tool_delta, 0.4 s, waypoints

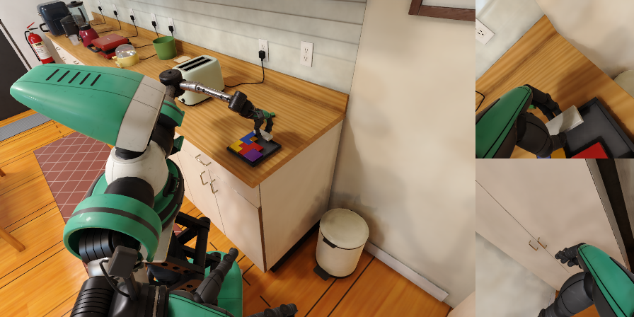R -15 407 176, 66 36 66, 67 12 -73, 96, tips 15 -12 123, 21 106 124, 4 106 125, -13 107 122, -28 104 102. L 34 682 923, 1 100 1, -76 1 -65, 24, tips 15 -26 124, 24 -65 126, 6 -65 125, -10 -43 56, -22 -42 51. Base. Camera 737, -8 66 75, 99 11 0

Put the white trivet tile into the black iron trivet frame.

R500501500t500500500 L500500508500500500485t502485496i499508497m499507497r500500500l501502501 B500500500
